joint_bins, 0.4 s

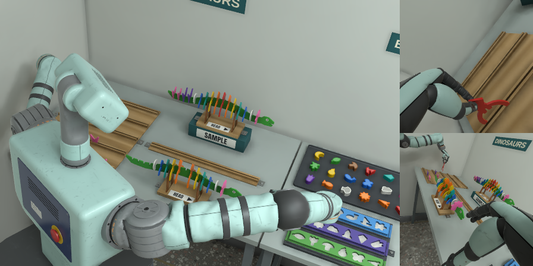R joints 95 58 -129 70 -149 -69 -69, 500 -234 172, -32 32 -89, 41 89 17, 81, tips 13 -10 103, 18 89 104, 3 90 105. L joints 10 38 46 87 67 -100 11, 381 637 137, 0 1 -100, -95 -30 0, 0, tips 13 -32 104, 14 -45 105, 6 -37 57. Torso joints 311. Base. Camera -416 -813 1354, 54 53 -65, 74 -67 7

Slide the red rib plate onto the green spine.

128 128 128 127 128 128 128 255 128 128 128 128 128 128 128 128 128 125 118 106 178 167 88 152 0 128 128 128 128 128 128 128 128 128 128 128 128 128
